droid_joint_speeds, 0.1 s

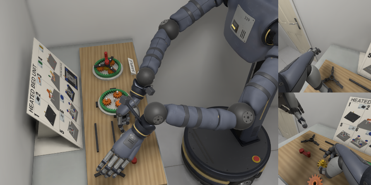R joints 65 -6 -71 51 38 -49 70, 674 172 58, 0 47 -88, 100 0 0, 19, tips 15 23 124, 15 70 125, 6 43 74, -10 40 66, -21 39 60. L joints 61 28 -34 61 30 -66 63, 779 310 151, 30 -36 -88, -77 -64 0, 96, tips 15 36 106, 22 -130 107, 4 -131 108, -13 -131 104, -30 -124 85. Torso joints 681. Camera 886 908 1096, -22 -64 -73, -94 34 -1

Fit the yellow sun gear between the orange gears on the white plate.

[0.02, 0.01, -0.12, -0.01, 0.04, 0.07, 0.07, 0.85, 0.000, 0.015, 0.000, 0.001, -0.010, 0.006, 0.000, 0.000, 0.000, 0.000, 0.000, 0.000, 0.000, 0.000, 0.000, -0.01, 0.01, 0.00, 0.03, 0.00, -0.01, 0.01, 0.00, 0.000, 0.000, 0.000, 0.000, 0.000, 0.000, 0.000, 0.000, 0.000, 0.000, 0.000, 0.000, 0.000, 0.000, 0.000, 0.001]
